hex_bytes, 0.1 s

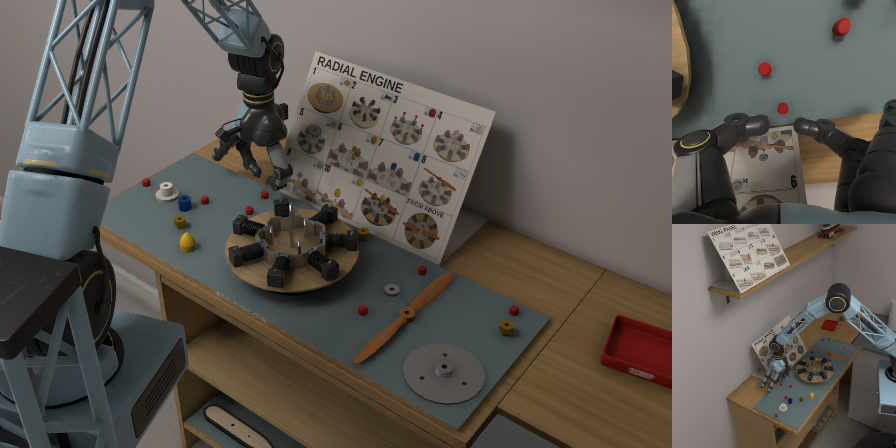R -140 891 1382, 0 100 0, -64 1 76, 28, tips 0 -29 158, 30 123 158, 0 22 159, -30 123 158. Base. Camera 1844, 1 59 81, 100 -1 0

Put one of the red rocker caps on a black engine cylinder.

800800800800800800D12800800800800800800800800800800800800800800800
